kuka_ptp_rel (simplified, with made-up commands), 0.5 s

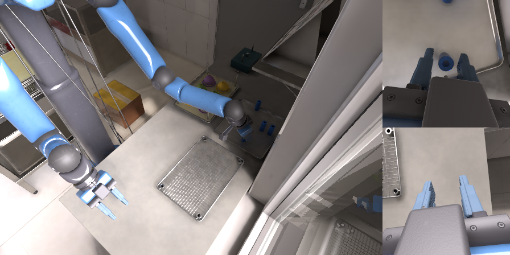R joints 7 -2 131 4 -94 -5, 501 -248 146, 57 1 -82, 0 -100 -1, 42. L joints 0 35 63 -22 -86 59, 685 301 51, 21 37 -91, 86 -50 -1, 41. Torso joints 736. Base. Camera 821 -302 848, -35 50 -79, 82 57 -1

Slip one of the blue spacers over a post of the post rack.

L: PTP_REL {A1 0.00, A2 -0.34, A3 0.42, A4 -0.01, A5 0.37, A6 0.14}
L: GRIP(16.5)
